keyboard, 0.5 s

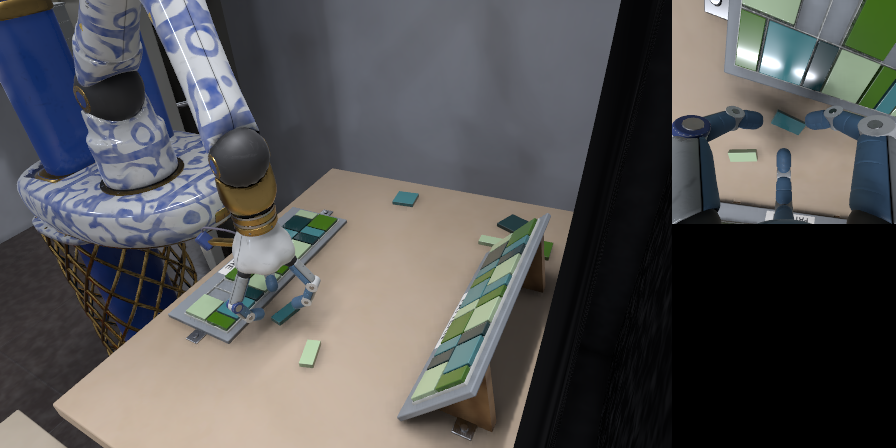R -149 492 536, 0 100 1, 69 -1 72, 51, tips 0 -33 135, 29 17 134, -29 16 135. Base. Camera 523, -6 55 83, 99 12 0

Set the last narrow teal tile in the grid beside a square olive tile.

> d1 f5 s2 q1
